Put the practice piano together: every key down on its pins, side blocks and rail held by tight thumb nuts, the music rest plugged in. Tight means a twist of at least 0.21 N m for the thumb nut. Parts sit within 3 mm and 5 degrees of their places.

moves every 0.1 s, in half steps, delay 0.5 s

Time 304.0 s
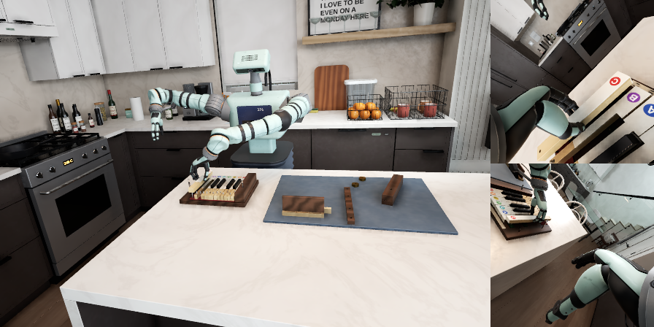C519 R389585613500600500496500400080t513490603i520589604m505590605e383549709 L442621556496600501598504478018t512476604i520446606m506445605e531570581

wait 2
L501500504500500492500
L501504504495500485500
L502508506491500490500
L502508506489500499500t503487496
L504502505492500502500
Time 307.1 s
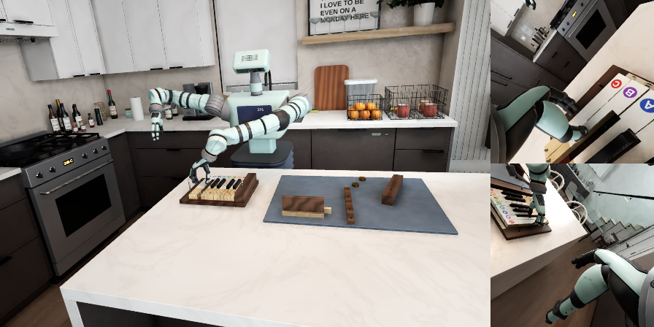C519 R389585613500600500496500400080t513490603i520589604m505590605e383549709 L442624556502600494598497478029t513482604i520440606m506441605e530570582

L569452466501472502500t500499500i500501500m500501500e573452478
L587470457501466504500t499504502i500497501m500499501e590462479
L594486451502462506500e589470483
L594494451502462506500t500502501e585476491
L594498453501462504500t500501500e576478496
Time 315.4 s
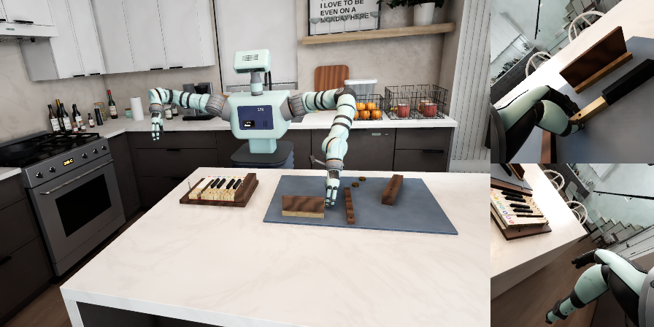C519 R389585613500600500496500400080t513490603i520589604m505590605e383549709 L563631504486599501508500600008t513472605i520452606m505450605e600552585

Lt500501500i500499500
Lt500502500i500498500m500498500
Lt500502500i500497500m500497500
Lt500505500i500493500m500495500
Lt500504500i500494500
Li500496500
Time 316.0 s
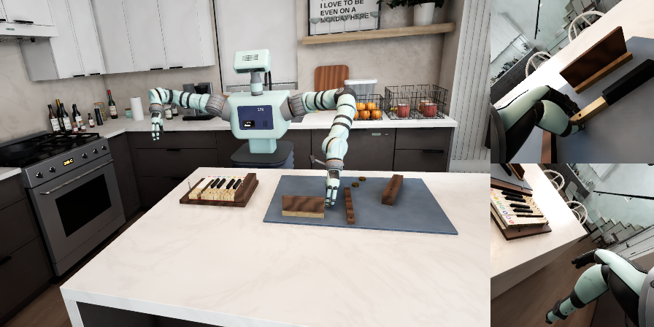C519 R389585613500600500496500400080t513490603i520589604m505590605e383549709 L563631504486599501508500600011t513473605i520450606m505449605e600552585

Lt500501500
hold
hold
L501478502t500498500i500502500m500502500
L495460504500502500500
L473448508498504494500
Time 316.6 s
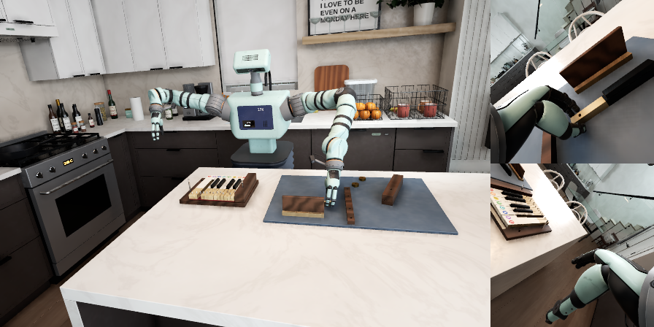C519 R389585613500600500496500400080t513490603i520589604m505590605e383549709 L563631504486599501508500600022t513478605i520444606m505444605e600552585

L448448514498508488500e474464495
L432460516498510486500e459464489
L427476516498510486500
L441492514498508488500
L461504510500506492500
L483504507501504496500
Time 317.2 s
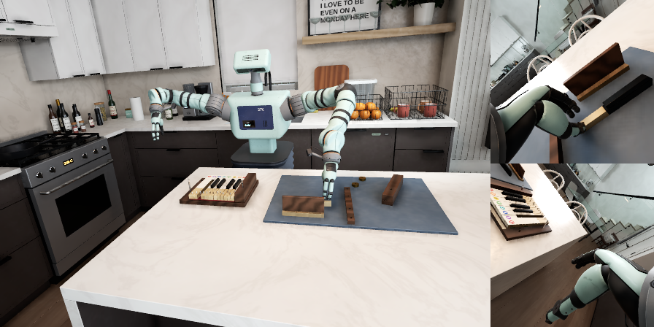C519 R389584613500600500496500400080t513490603i520589604m505590605e383549709 L557622505491600500511501599018t513476605i520446606m505446605e598546585

hold
hold
hold
L501498502
hold
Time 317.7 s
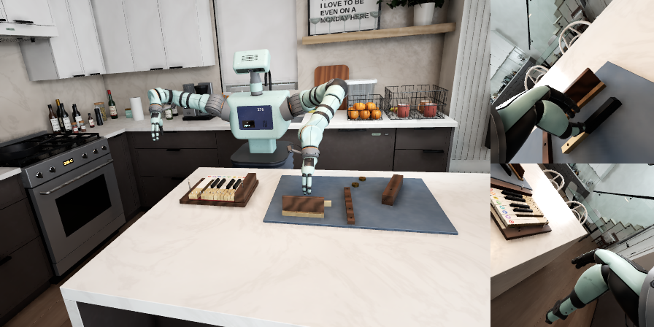C519 R389585613500600500496500400080t513490603i520589604m505590605e383549709 L544620507500600500518500598018t513476605i520446606m505446605e590543583

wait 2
L501510502
L501522502
L501526502
L502526501
L502522501
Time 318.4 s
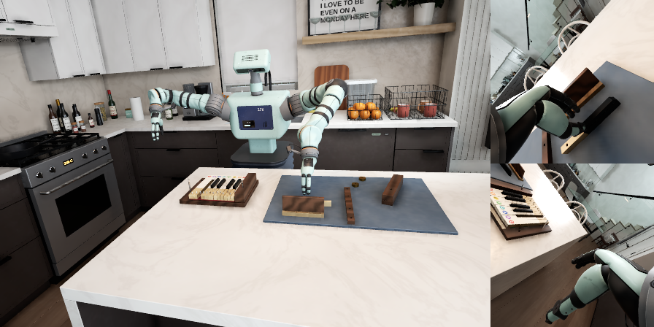C519 R389585613500600500496500400080t513490603i520589604m505590605e383549709 L544620507500600500518500598018t513476605i520446606m505446605e590543583

L501516504
L501510504
hold
hold
hold
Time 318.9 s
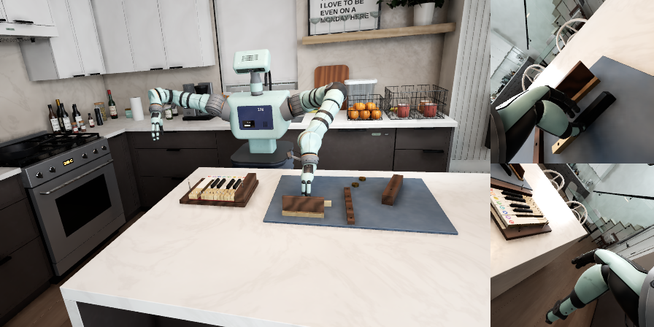C519 R389585613500600500496500400080t513490603i520589604m505590605e383549709 L544627507500600500518500598018t513476605i520446606m505446605e589546581

Lt500494500i500506500m500505500
hold
Lt500494500i500506500m500505500
Lt500494500i500507500m500505500
Lt500499500i500501500m500503500
Lt500494498i499503499m500502499
Lt501490496i498504497m500503497
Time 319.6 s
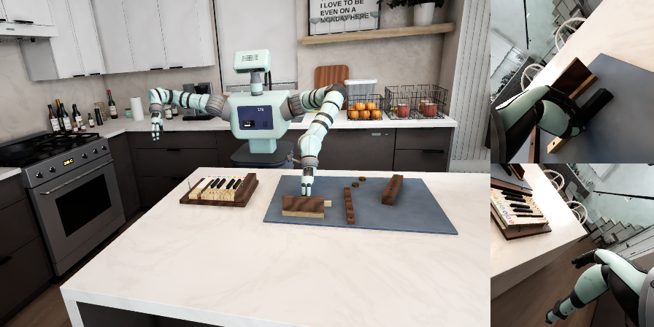C519 R389585613500600500496500400080t513490603i520589604m505590605e383549709 L544629507500600500518500598013t513474605i520448606m505448605e589547581

Lt501486495i498506497m500504497
Lt501488496
Li499507498m499505498
hold
hold
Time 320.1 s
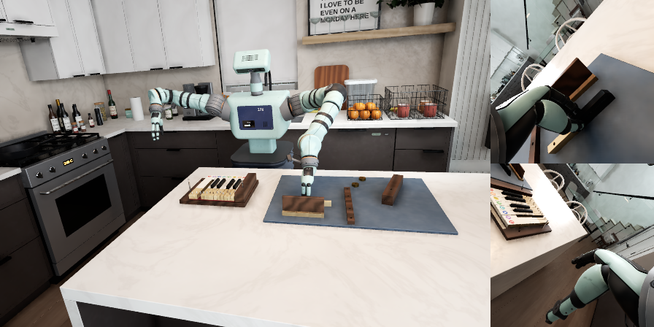C519 R389585613500600500496500400080t513490603i520589604m505590605e383549709 L544629507500600500518500598008t513471605i520451606m505451606e589547581

L502486501
L502476501
L501466502
L501462504
L501462504
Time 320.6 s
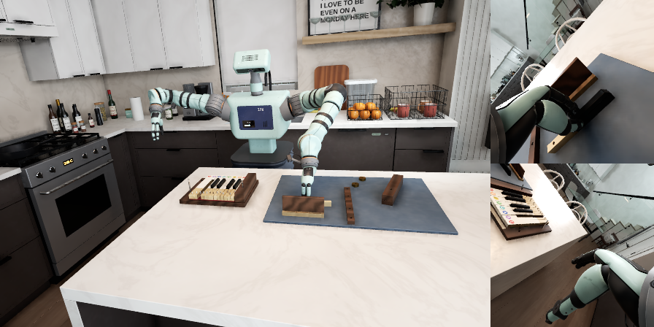C519 R389585613500600500496500400080t513490603i520589604m505590605e383549709 L544629507500600500518500598006t512470605i520452606m505451605e589547581

L501468502e499486504
L501480502e494488502
hold
hold
hold
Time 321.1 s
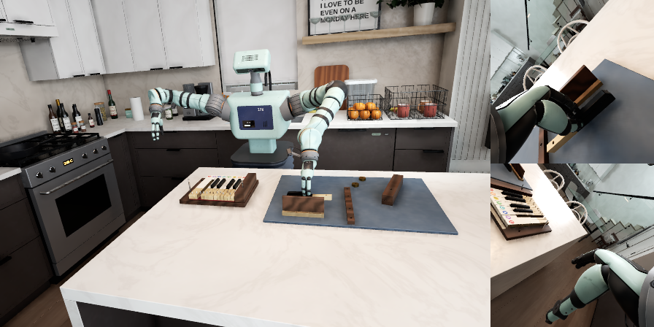C519 R389585613500600500496500400080t513490603i520589604m505590605e383549709 L544621508500600500518500598006t512470605i520452606m505451605e590544582

hold
L501480502
L497462505501502502500
L479450513500510500500
L458448521500520500500
L435458532500532500500
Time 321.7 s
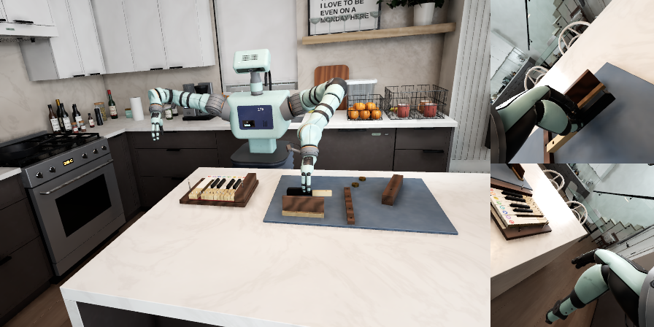C519 R389585613500600500496500400080t513490603i520589604m505590605e383549709 L544619507500600500518500598006t512470605i520452606m505451605e590542583

L416470540500542500500
L408482542501546502500
L405492544501548502500e469506486
L403498546501548502500
L403498546500548500500
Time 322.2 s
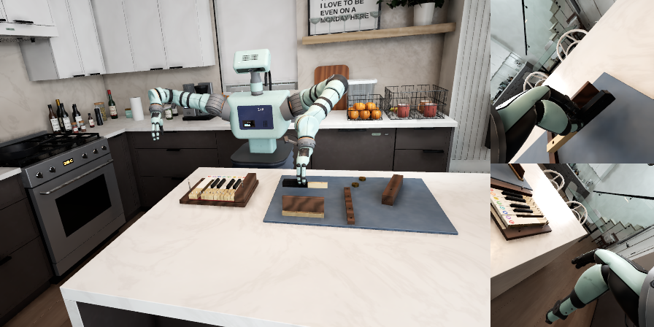C519 R389585613500600500496500400080t513490603i520589604m505590605e383549709 L537609510500600500529500596006t512470605i520452606m505451605e590538585

L403498546501548502500
L403498546502548501500
L405498545501548502500
L405498545501548502500
L405496545501548502500e430538484
